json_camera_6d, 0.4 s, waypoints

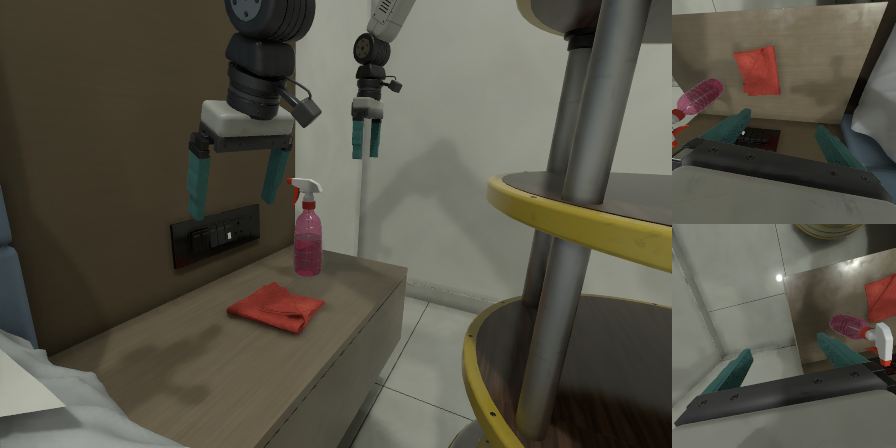R 84 -196 935, -4 97 26, -46 21 -86, 110. L -150 -34 501, -31 79 54, -67 22 -71, 110. Camera 345, 4 -97 -26
{"right": {"position": [0.084, -0.196, 0.935], "rotation": [0.885, 0.150, -0.441, -0.465, 0.212, -0.860], "gripper": 0.110}, "left": {"position": [-0.150, -0.034, 0.501], "rotation": [0.677, 0.576, -0.457, -0.668, 0.223, -0.710], "gripper": 0.110}}

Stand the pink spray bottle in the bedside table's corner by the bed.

{"right": {"position": [0.084, -0.196, 0.935], "rotation": [0.885, 0.151, -0.441, -0.465, 0.215, -0.859], "gripper": 0.110}, "left": {"position": [-0.105, -0.027, 0.585], "rotation": [0.557, 0.715, -0.423, -0.740, 0.196, -0.644], "gripper": 0.110}}
